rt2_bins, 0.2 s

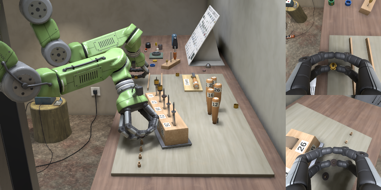R 408 -121 44, 37 -53 -77, -82 -57 0, 0, tips 18 -8 131, 18 4 131, -18 15 130, -18 -14 131. L 334 470 40, 0 53 -85, 100 0 0, 0, tips 18 8 131, 18 -4 131, -18 -14 130, -18 14 131. Base. Camera 472 -993 535, -7 92 -38, 100 6 -3

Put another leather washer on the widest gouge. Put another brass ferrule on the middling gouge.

0 128 128 142 128 128 128 255 128 128 128 128 128 128 128 128 128 128 128 128 128 128 128 128 128 128 255 128 128 128 128 128 129 128 128 128 128 128 128 128 128 128
